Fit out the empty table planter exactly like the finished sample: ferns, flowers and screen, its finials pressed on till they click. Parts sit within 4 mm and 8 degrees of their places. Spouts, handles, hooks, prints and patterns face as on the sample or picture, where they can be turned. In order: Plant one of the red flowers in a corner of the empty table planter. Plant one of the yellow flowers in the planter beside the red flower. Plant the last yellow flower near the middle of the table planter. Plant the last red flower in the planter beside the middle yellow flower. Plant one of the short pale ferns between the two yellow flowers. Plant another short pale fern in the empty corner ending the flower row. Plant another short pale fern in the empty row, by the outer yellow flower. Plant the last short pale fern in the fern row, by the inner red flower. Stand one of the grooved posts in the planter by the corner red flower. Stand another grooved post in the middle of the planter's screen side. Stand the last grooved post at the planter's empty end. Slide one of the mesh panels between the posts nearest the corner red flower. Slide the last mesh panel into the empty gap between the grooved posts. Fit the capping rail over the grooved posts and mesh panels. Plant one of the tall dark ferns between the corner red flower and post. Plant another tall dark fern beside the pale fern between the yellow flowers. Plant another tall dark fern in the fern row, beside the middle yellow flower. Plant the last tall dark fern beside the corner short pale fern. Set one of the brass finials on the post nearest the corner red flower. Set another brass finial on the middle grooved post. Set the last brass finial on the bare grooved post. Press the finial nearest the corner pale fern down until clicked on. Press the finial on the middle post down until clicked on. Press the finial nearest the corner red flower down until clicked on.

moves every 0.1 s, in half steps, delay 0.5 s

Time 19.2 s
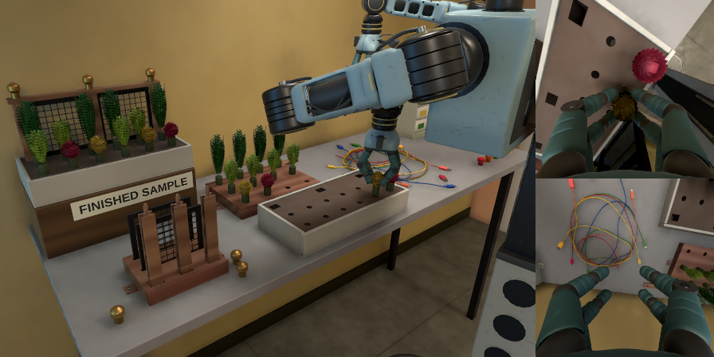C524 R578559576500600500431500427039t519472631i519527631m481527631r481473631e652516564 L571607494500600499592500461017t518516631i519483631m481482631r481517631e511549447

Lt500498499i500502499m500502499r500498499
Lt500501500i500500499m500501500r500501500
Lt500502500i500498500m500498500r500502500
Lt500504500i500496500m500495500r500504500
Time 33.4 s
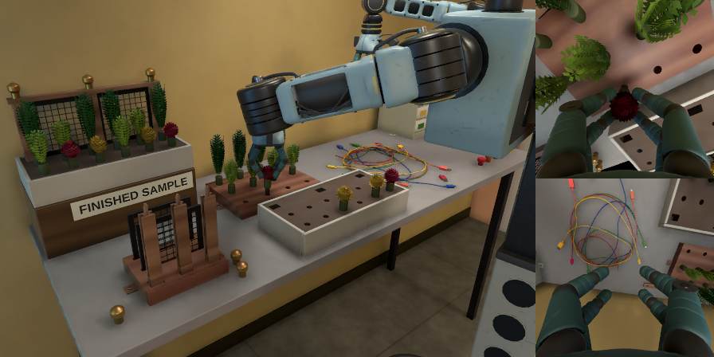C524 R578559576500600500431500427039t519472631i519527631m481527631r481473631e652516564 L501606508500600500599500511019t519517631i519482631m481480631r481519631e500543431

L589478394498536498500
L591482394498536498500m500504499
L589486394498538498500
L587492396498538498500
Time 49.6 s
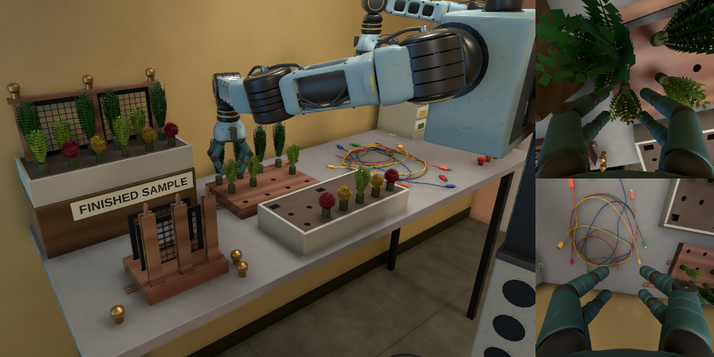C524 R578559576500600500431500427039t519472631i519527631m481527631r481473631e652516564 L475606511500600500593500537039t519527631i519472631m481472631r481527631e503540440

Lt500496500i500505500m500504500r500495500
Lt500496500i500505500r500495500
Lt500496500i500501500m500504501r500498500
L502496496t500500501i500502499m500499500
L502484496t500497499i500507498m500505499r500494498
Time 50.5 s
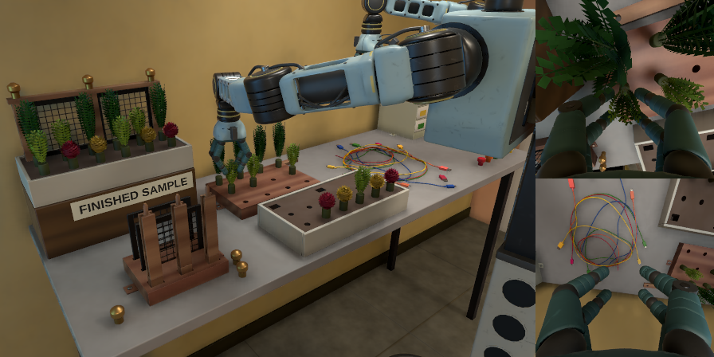C524 R578559576500600500431500427039t519472631i519527631m481527631r481473631e652516564 L475606511500600500593500537025t519520631i519479632m481479631r481520631e503540440

L530438463m500505499
L555446437
L574456414
L589470400
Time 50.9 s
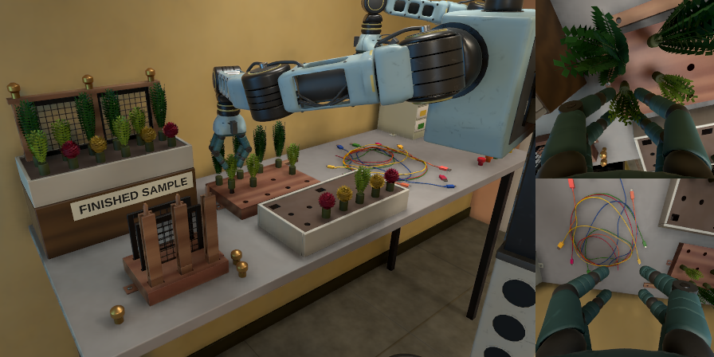C524 R578559576500600500431500427039t519472631i519527631m481527631r481473631e652516564 L475600511500600500593500537022t519519631i519481631m481480631r481518631e502538439

L597478391
L599484389
L599486389
L599486389
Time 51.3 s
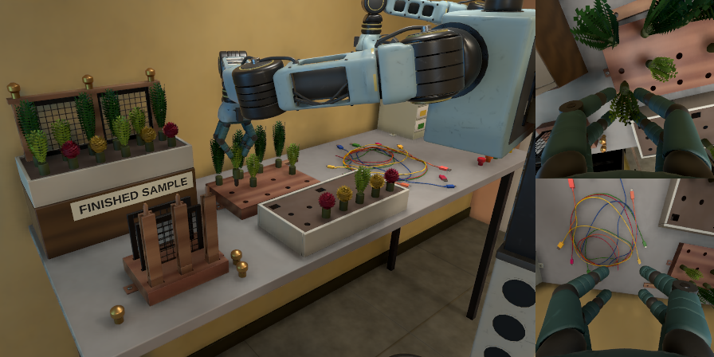C524 R578559576500600500431500427039t519472631i519527631m481527631r481473631e652516564 L482591504499600501593501537021t519519631i519481631m481480631r481518631e497536427

L599488389
L599490391
L595494395498498496500
L586504408
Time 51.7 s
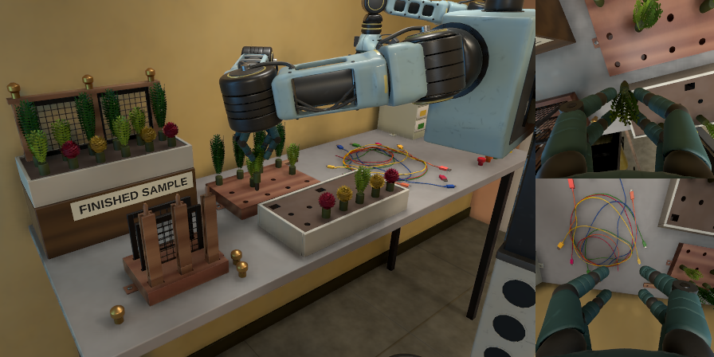C524 R578559576500600500431500427039t519472631i519527631m481527631r481473631e652516564 L498587486499600501593501537021t519519631i519482631m481481631r481517631e495535409

L570514423
L550522446
L530526467
L515524483
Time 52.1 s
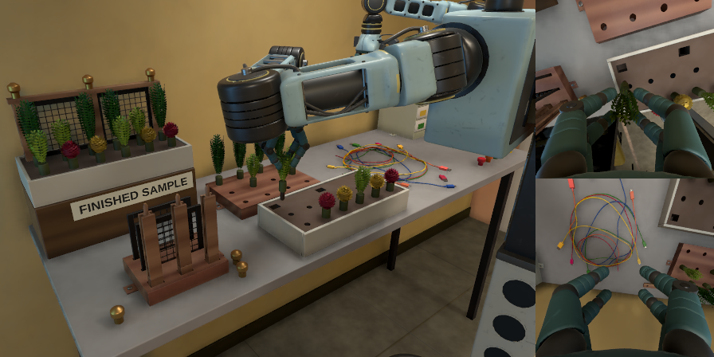C524 R578559576500600500431500427039t519472631i519527631m481527631r481473631e652516564 L513586469499600501593501537020t519519631i519482631m481481630r481517631e497534394

L508520492
L504512496
hold
hold
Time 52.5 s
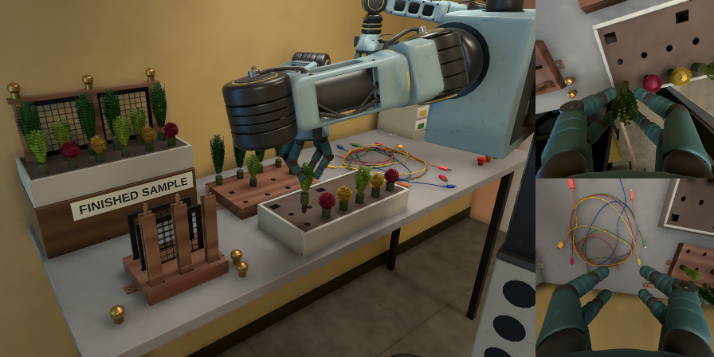C524 R578559576500600500431500427039t519472631i519527631m481527631r481473631e652516564 L523588459500600501593500538020t519519631i519482631m481481630r481517631e499533386

hold
hold
hold
L502500500
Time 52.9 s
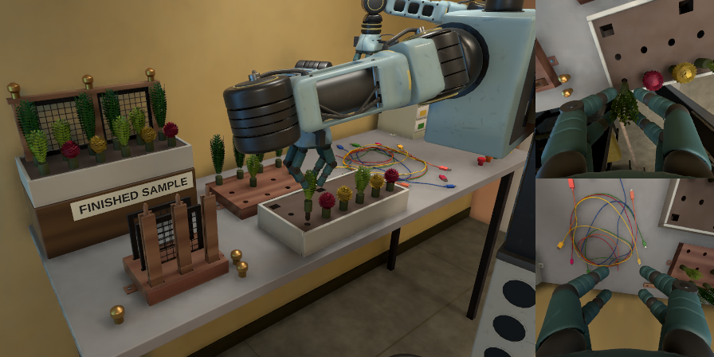C524 R578559576500600500431500427039t519472631i519527631m481527631r481473631e652516564 L523591458500600500593499538020t519519631i519482631m481481630r481517631e499534385

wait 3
L502506500500500502500
L502514500
L502522500
L502526498
L500528498
L502530498
L502528498
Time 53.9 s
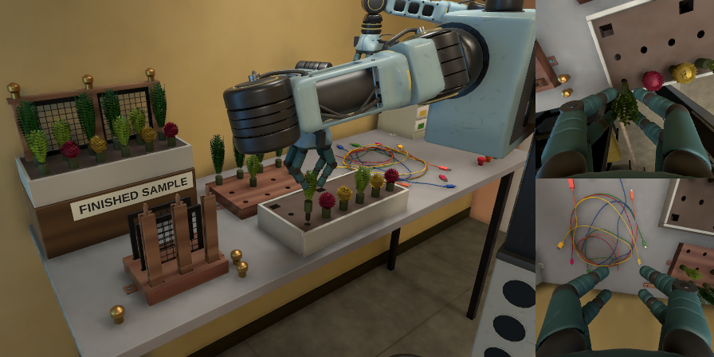C524 R578559576500600500431500427039t519472631i519527631m481527631r481473631e652516564 L524592458500600500593500538020t519519631i519483631m481481630r481517631e499535386

L502526498
Li500504499r500497499
hold
hold
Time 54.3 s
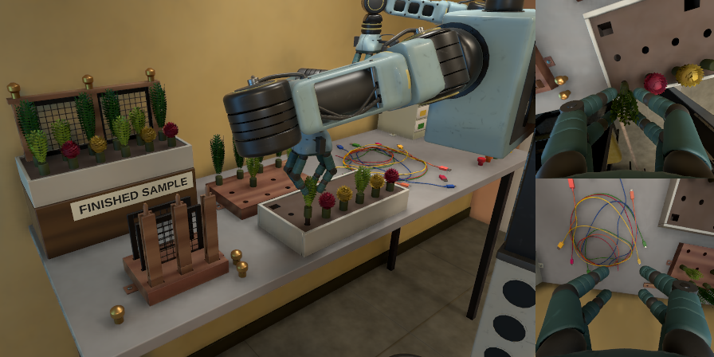C524 R578559576500600500431500427039t519472631i519527631m481527631r481473631e652516564 L523596458500600500593500538020t519519631i519483631m481481630r481517631e500536386

hold
R492490492 Li500503499
R479484485500502500500 L500498498t500499500i500501500m500501500r500499500
R451494470500504500500 L500482498t500501500i500499500m500499500r500501500
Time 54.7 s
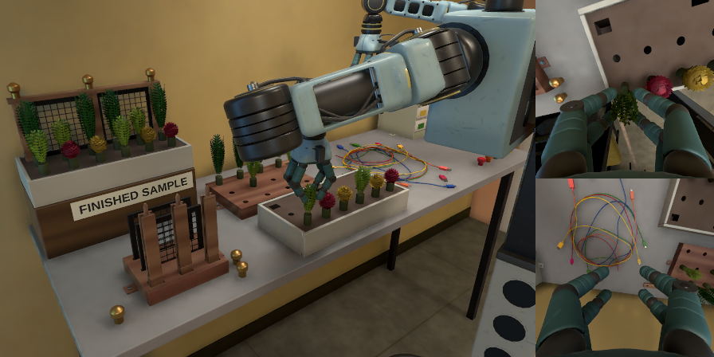C524 R578559576500600500431500427039t519472631i519527631m481527631r481473631e652516564 L524600458500600500593500538020t519518631i519483631m481481630r481517631e500537386

R426514455500506500500 L500462500t500504500i500497500m500497500r500503500
R407538444500508502500e416500500 L500438502t500506500i500495500m500495500r500505500
R399554441500510502500 L497424512t500508500i500491500m500491500r500510500
R397564439500510502500 L484436541m500494500r500508500
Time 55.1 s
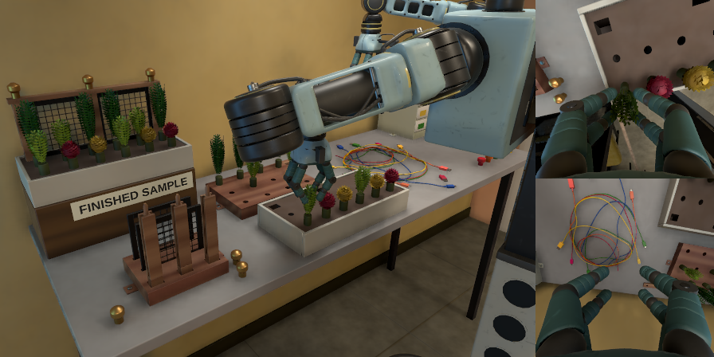C524 R576558576500600500431500427039t519472631i519527631m481527631r481473631e651515564 L524600458500600500593500538020t519518631i519482631m481481631r481517631e500537386

R395566439500510502500 L471456569i500495500e479500571
R395568439500510502500 L464478586t500501500e480506585
R393570439500510502500 L464490586e484504581
R395570439502508502500 L473496567
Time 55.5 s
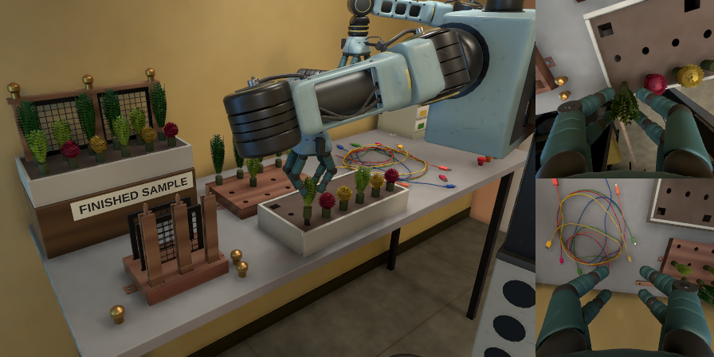C524 R562562568500600500428500430039t519472631i519527631m481527631r481473631e639515564 L523592459500600500593500538030t519524631i519478631m481476631r481522631e499535386

R397568439502508502500 L482498549
R399570439502508502500 L491498526
R403576440500510502500
R420584452
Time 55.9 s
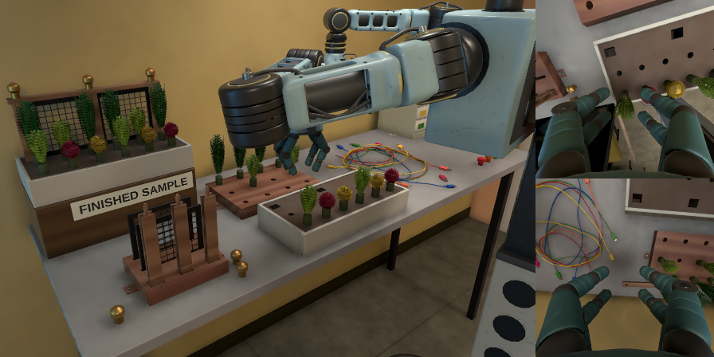C524 R545573559501600500424500435039t519472631i519527631m481527631r481473631e621519561 L518586471500600500593500538039t519528631i519473631m481473631r481527631e496535398

R440588463500506504500
R465584478
R486572491
R498558498e489524484
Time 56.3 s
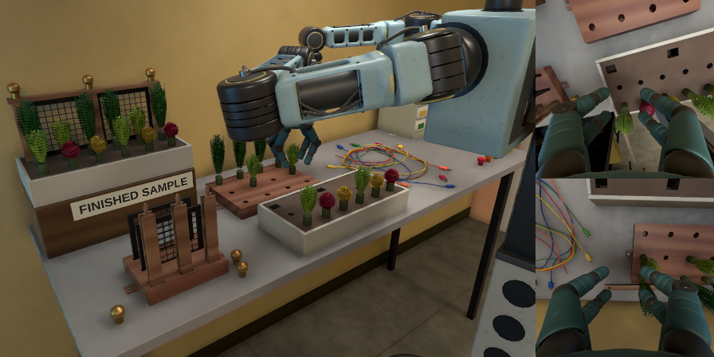C524 R528585549501600500421501438039t519472631i519527631m481527631r481473631e604524552 L515586477500600500593500538039t519528631i519473631m481473631r481527631e495536404

R502544500
R502532500
R502520500
R504512500
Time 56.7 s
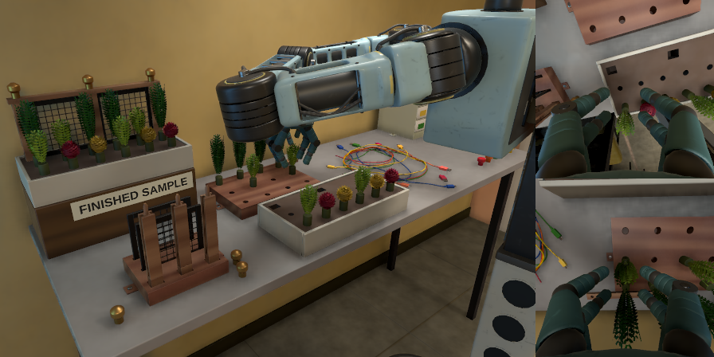C524 R519599544500600500420500440039t519472631i519527631m481527631r481473631e595532544 L515586477500600500593500538039t519528631i519473631m481473631r481527631e495536404

hold
hold
hold
hold
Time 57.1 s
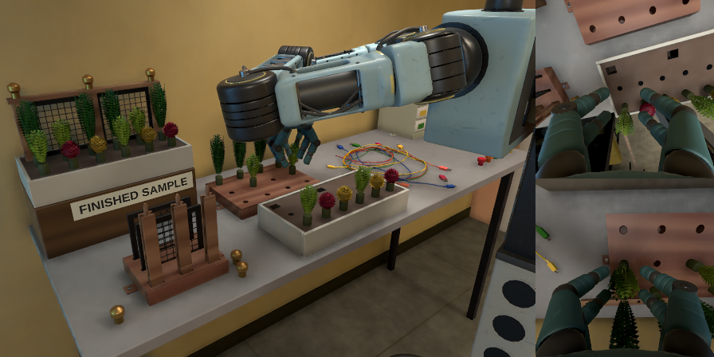C524 R519605544500600500420500440039t519472631i519527631m481527631r481473631e595534543 L515586477500600500593500538039t519528631i519473631m481473631r481527631e495536404

hold
hold
R506498502
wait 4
Rt500505500i500495500m500495500r500505500
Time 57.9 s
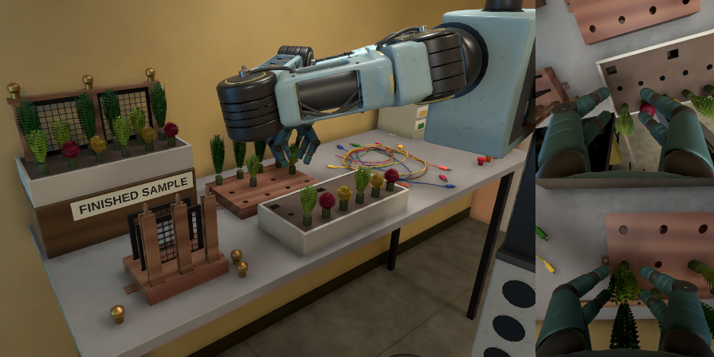C524 R519606544500600500420500440039t519472631i519527631m481527631r481473631e595535543 L515586477500600500593500538039t519528631i519473631m481473631r481527631e495536404

hold
Rt500505500i500495500m500495500r500505500
Rt500505500i500495500m500495500r500505500
Rt500505500i500495500m500495500r500505500
Rt500505500i500495500m500495500r500505500
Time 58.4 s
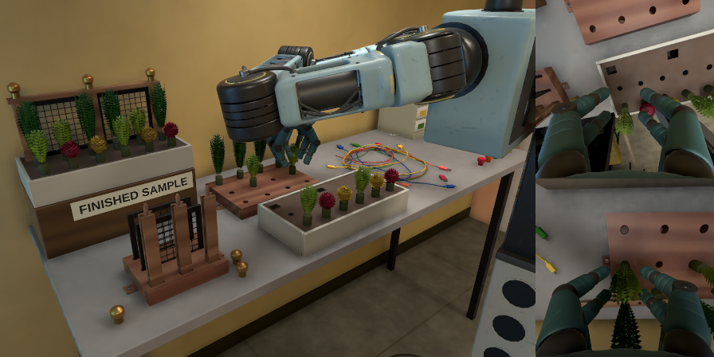C524 R519606545500600500420500440039t519472631i519527631m481527631r481473631e595534543 L515586477500600500593500538039t519528631i519473631m481473631r481527631e495536404

Rt500502500i500495500m500498500r500502500
R504496500t500502499i500496498m500495498r500504498
R504482500t500503499i500494498m500493498r500507498
R504466500
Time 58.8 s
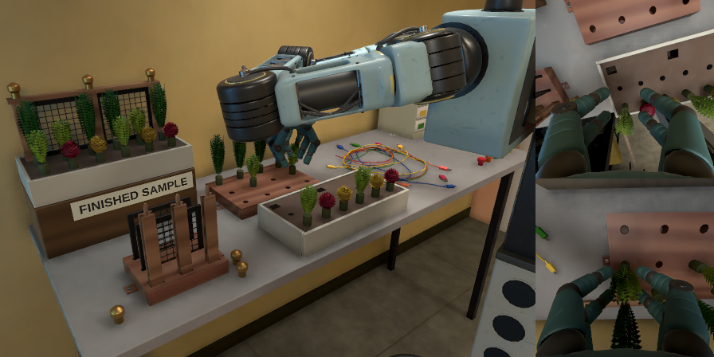C524 R519606545500600500420500440027t519479631i519521631m481521631r481479631e595534543 L515586477500600500593500538039t519528631i519473631m481473631r481527631e495536404

R504450500m500495498r500506498
R506440498
R521436483500506500500t500503499
R542436464500514498500
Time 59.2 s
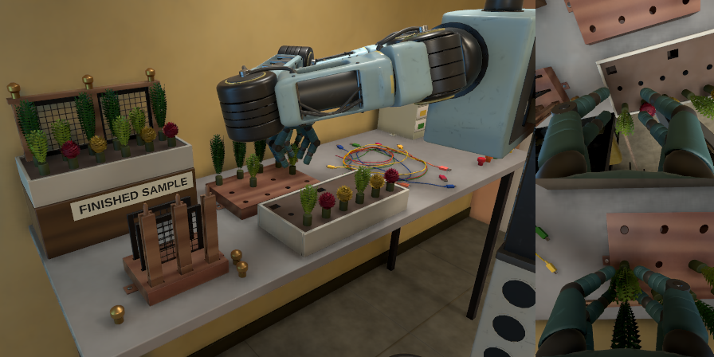C524 R520605545500600500420500440022t519481631i519519631m481519631r481480631e595534544 L515586477500600500593500538039t519528631i519473631m481473631r481527631e495536404

R565444443500522500500e548466544
R587456426500528500500e558468547
R600468415500532498500
R606478409498536498500
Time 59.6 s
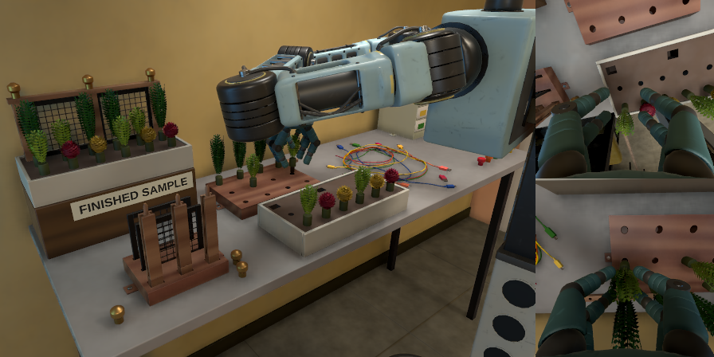C524 R520597544499600500419500441022t519481631i519519631m481519631r481481631e597530546 L515586477500600500593500538039t519528631i519473631m481473631r481527631e495536404

R606482409498536498500
R606484407498536498500
R606488409498534498500
R602492411498534498500e527494513
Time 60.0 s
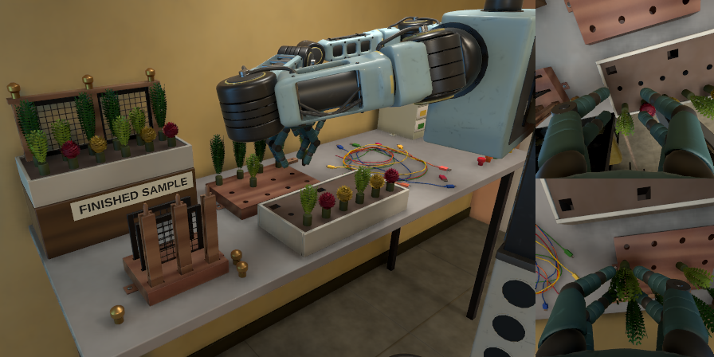C524 R532589533499600501412499453022t519481631i519519631m481519631r481481631e606525553 L515586477500600500593500538039t519528631i519473631m481473631r481527631e495536404

R589502424498530498500
R571512439498524498500
R548522458498516498500
R529526475498510498500
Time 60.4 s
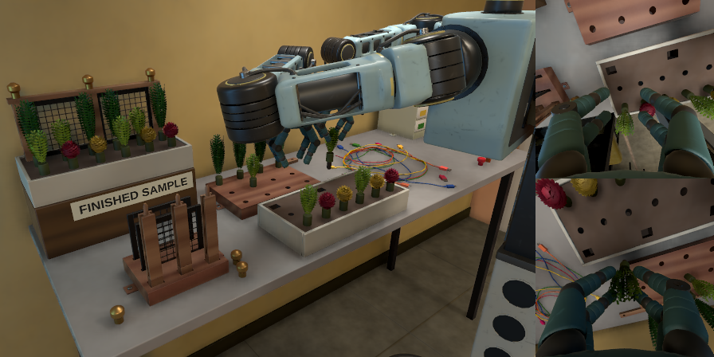C524 R549586518499600501404499471021t519481631i519519631m481519631r481481631e614524558 L515586477500600500593500538039t519528631i519473631m481473631r481527631e495536404

R515524487
R508518494
hold
R504504498
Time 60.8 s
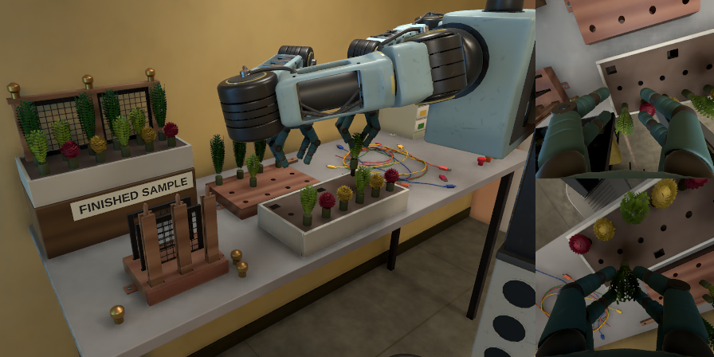C524 R561587507499600501401499486021t519481631i519519631m481519631r481481631e617524559 L515586477500600500593500538039t519528631i519473631m481473631r481527631e495536404

hold
hold
R502500500
hold
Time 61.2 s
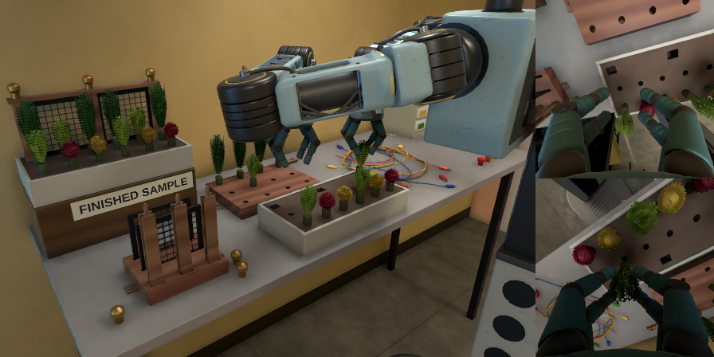C524 R562591506500600500401500488021t519481631i519519631m481519631r481481631e616526559 L515586477500600500593500538039t519528631i519473631m481473631r481527631e495536404

hold
hold
R500500500
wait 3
R502506498
R502514498
R500522498
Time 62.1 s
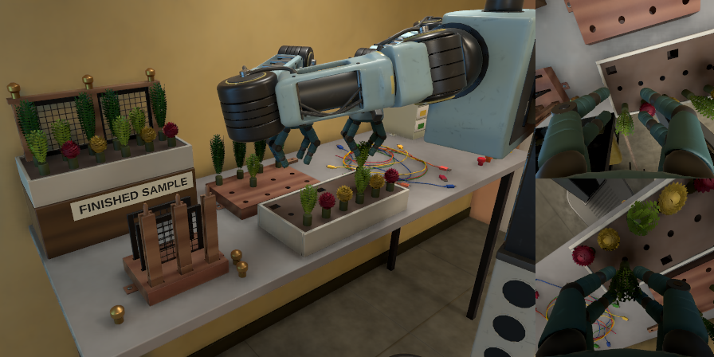C524 R562591506500600500401500488021t519481631i519519631m481519631r481481631e616526559 L515586477500600500593500538039t519528631i519473631m481473631r481527631e495536404

R502526498
R502528498
R502528500
R502526500
R502524500
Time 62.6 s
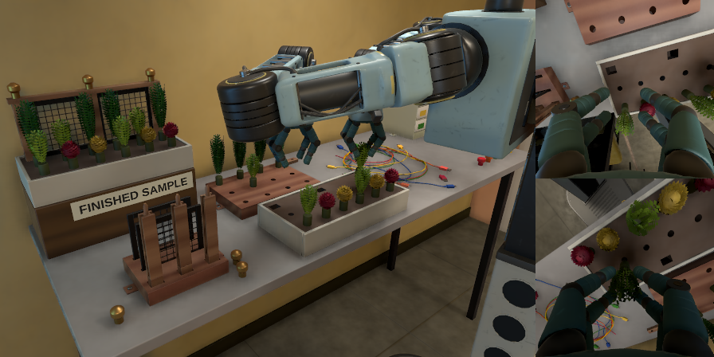C524 R562593506500600500401500488021t519481631i519519631m481519631r481481631e616527559 L515586477500600500593500538039t519528631i519473631m481473631r481527631e495536404

hold
hold
hold
hold
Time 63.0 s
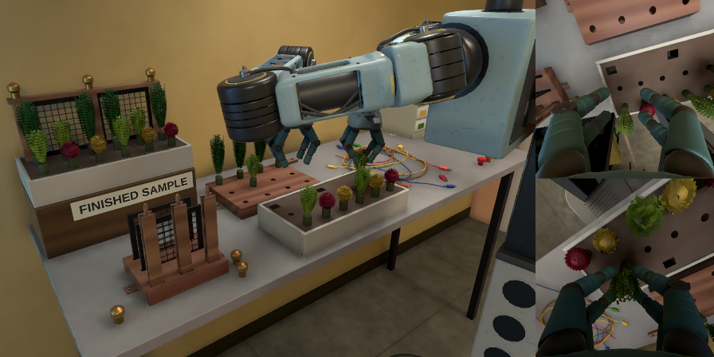C524 R562597506500600500401500488021t519481631i519519631m481519631r481481631e616529558 L515586477500600500593500538039t519528631i519473631m481473631r481527631e495536404

Ri500496498m500496499r500503499 L496486510500502500500
R502496500t500501500i500499500m500499500r500501500 L487474527500504500500
R502478500t500499500i500501500m500501500r500499500 L471474555500510500500
R502456502t500496500i500503500m500503500r500497500 L454486584500516500500
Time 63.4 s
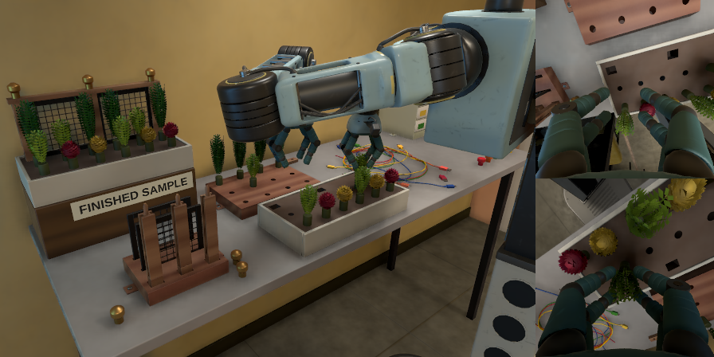C524 R562600506500600500401500488021t519481631i519519631m481519631r481481631e616530558 L515586477500600500593500538039t519528631i519473631m481473631r481527631e495536404

R504430508t500496500i500504500m500504500r500496500e510462508 L443502605500518500500
R507416524e521452511 L437514615500520502500
R515424559t500498500i500503500 L438520619500520502500
R522442593 L438524619502522502500
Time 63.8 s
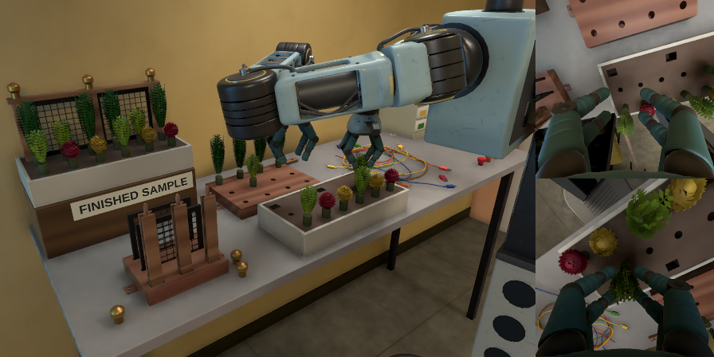C524 R562599506500600500401500488023t519481631i519520631m481520631r481481631e616530558 L513583481500600500593500536039t519528631i519473631m481473631r481527631e495535407

R530458621t500499500m500501500r500499500 L438530619502522502500
R532466633r500499500 L441538613502520502500
R532470637 L450550592502516504500
R532470637 L463560566502512504500
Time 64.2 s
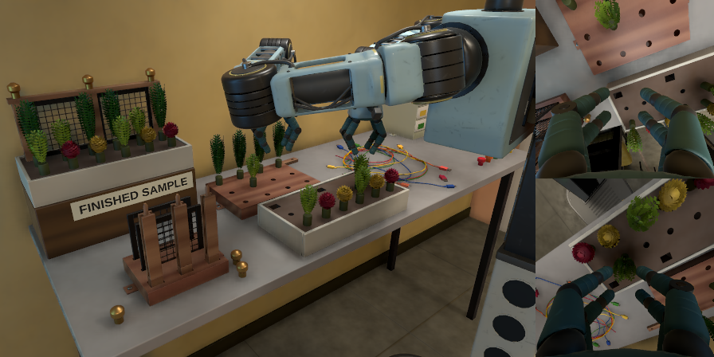C524 R563587509500600500401500488030t519477631i519523631m481523631r481477631e620524560 L503585499501600499597500525039t519528631i519473631m481473631r481527631e496536424

R530470635 L478566535
R530470635e562488499 L489564515
R530470635 L496554502
R530470633 L500544498
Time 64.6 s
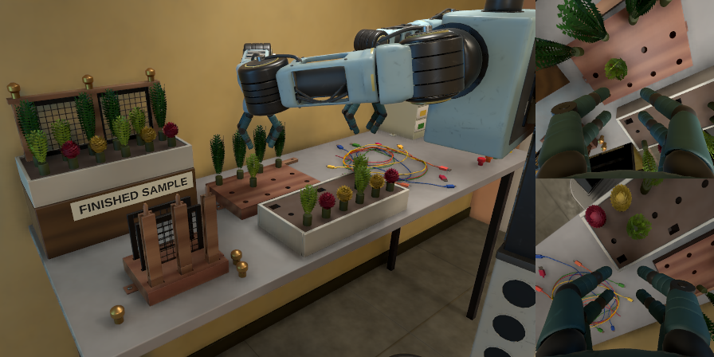C524 R567581530499600499401499488032t519476631i519524631m481524631r481476631e636521564 L493591518501600499599499514039t519528631i519473631m481473631r481527631e503536442

R528472625 L502532496
R525476611 L500522498
R520480585
R515486559
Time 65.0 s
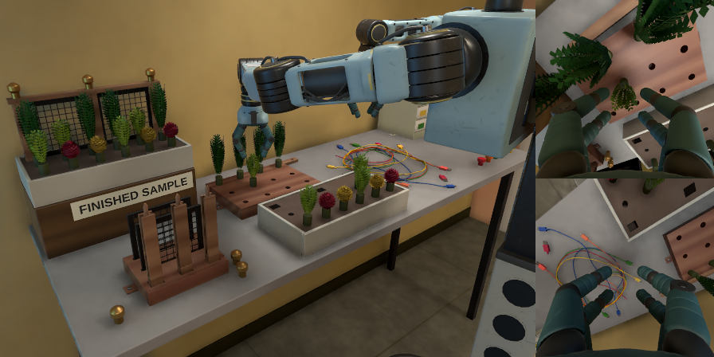C524 R572576553500600499401499488032t519476631i519524631m481524631r481476631e648520564 L490601523500600499599500511039t519528631i519473631m481473631r481527631e508538449

R508492534
L502500496
hold
R500498498
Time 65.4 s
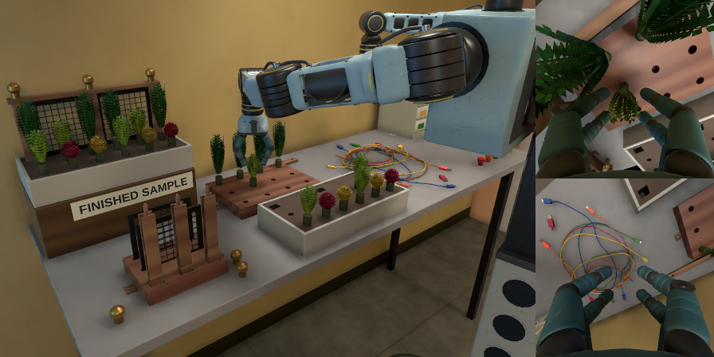C524 R577572572499600499401499488032t519476631i519524631m481524631r481476631e653519564 L490606523500600499599500511039t519528631i519473631m481473631r481527631e509540449

hold
hold
hold
hold
